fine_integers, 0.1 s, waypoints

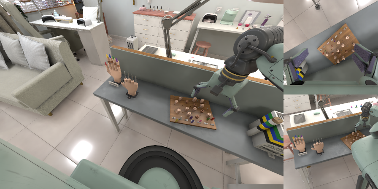R 566 -145 214, -1 0 -100, 54 84 0, 120. Base. Camera 229 28 564, 62 23 -75, 35 -93 0
56557,-14517,21416,-8762,-30082,39,11994,0,0,0

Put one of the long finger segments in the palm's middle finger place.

60907,-12645,16830,-13618,-28317,13,11997,-30,33,-1
